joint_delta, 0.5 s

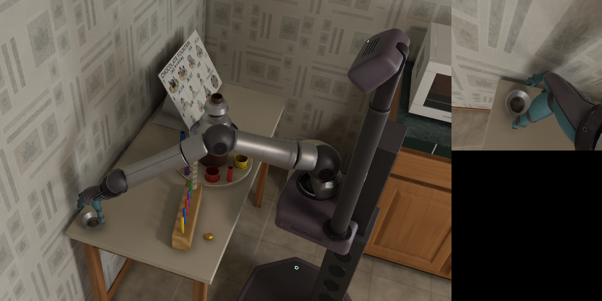R joints -30 76 8 41 -45 37 73, 733 370 59, 3 13 -99, 98 -18 0, 92, tips 15 -7 125, 24 100 126, 7 100 126, -10 40 66, -22 39 60. Torso joints 679. Base. Camera -116 1192 1398, 30 -68 -67, -89 -46 7

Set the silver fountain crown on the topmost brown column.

R495529493483498487506499t500500500i500500500m500500500r500500499l500500500
